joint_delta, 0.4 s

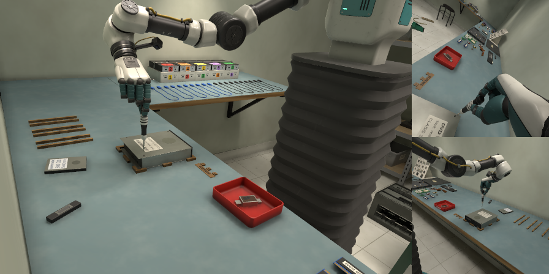R joints 51 18 47 57 -97 -82, 580 -269 971, 1 15 -99, 22 96 15, 2, tips 21 37 124, 18 63 126, 6 45 63, -10 43 56, -21 38 54. Torso joints 456. Base. Camera 968 364 1226, -65 -65 -40, -73 67 9

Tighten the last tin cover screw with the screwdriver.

R509493472487507484498t501521491i502477491m500499501r500500500l501500500 B500500500
